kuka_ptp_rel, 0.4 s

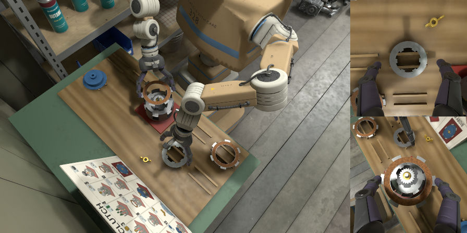R joints 121 1 -108 94 -43 8 -141, 425 78 158, 24 47 -85, 89 -46 0, 118, tips 0 -69 146, 0 66 147. L joints 117 29 -125 90 -62 8 -114, 504 288 65, 23 3 -97, 10 -100 0, 126, tips 0 72 146, 0 -71 147. Torso joints 399. Base. Camera 711 500 970, -30 -32 -90, -76 65 2

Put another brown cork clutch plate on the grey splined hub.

R: PTP_REL {A1 -4.80, A2 -2.47, A3 -2.79, A4 -3.01, A5 3.19, A6 -2.15, A7 -4.42}
R: GRIP(102.9)
L: PTP_REL {A1 0.03, A2 -0.01, A3 0.02, A4 0.09, A5 -0.03, A6 -0.03, A7 0.08}
L: GRIP(125.9)
